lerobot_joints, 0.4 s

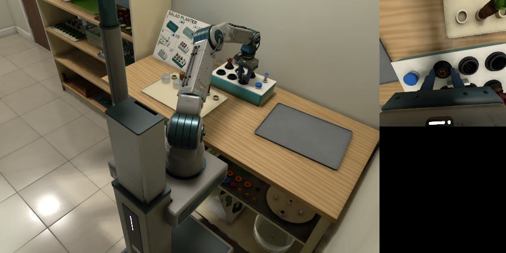R joints -30 58 -36 62 32 69 -1, 701 150 106, 0 0 -100, 3 100 0, 38. Torso joints 516. Base. Camera -504 -473 906, 59 47 -66, 65 -76 4
{"j1.pos": -30.4, "j2.pos": 57.6, "j3.pos": -36.0, "j4.pos": 62.3, "j5.pos": 31.9, "j6.pos": 69.1, "j7.pos": -1.4, "grip.pos": 35, "t1.pos": 515.9, "forward.pos": 0.0, "left.pos": 0.0, "turn_left.pos": 0.0}

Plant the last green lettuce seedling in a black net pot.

{"j1.pos": -40.5, "j2.pos": 48.3, "j3.pos": -39.8, "j4.pos": 75.9, "j5.pos": 31.7, "j6.pos": 61.1, "j7.pos": -0.8, "grip.pos": 42, "t1.pos": 516.1, "forward.pos": -0.1, "left.pos": 0.1, "turn_left.pos": 0.0}
